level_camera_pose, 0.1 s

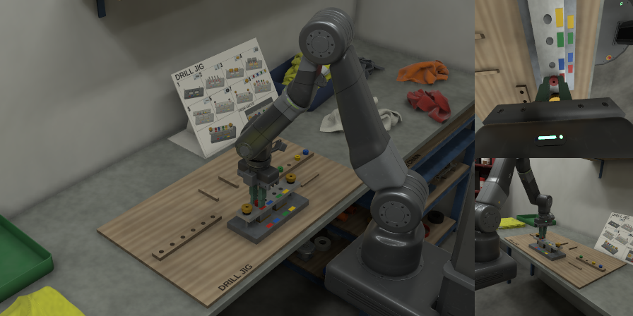R 56 1064 1399, 0 100 0, 74 0 -67, 17. Base. Camera 1163, 0 55 84, 100 0 0
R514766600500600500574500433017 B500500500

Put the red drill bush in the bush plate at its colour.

R514767600500600500574500433000
